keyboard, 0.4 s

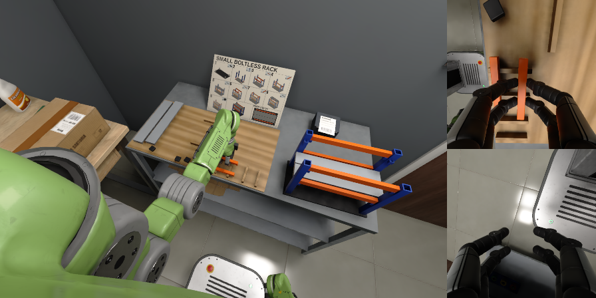R 250 1109 -29, 19 98 -8, -98 19 2, 40, tips 18 -28 147, 18 28 147, -18 28 147, -18 -28 147. L 12 752 470, 0 100 0, 35 0 94, 9, tips 19 13 146, 18 -11 146, -18 -12 146, -18 12 146. Base. Head 20 55. Camera 1625, 0 82 57, 100 0 0

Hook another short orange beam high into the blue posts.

L> d28 r61 e9 x9
